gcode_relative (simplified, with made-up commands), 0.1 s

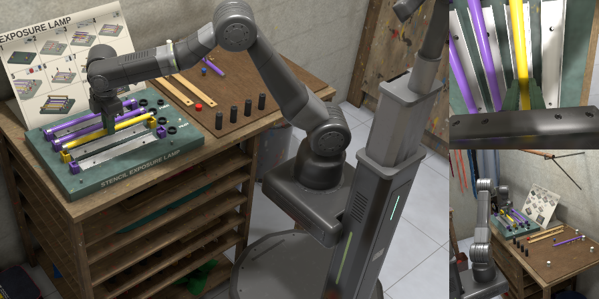R 459 478 93, 0 0 -100, -100 3 0, 15. Base. Camera -714 1057 1135, 57 -50 -65, -62 -78 5

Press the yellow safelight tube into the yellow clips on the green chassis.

G91 G1 X0.0 Y-0.1 Z-0.8 A0.0 B0.0 C0.0 S0.0
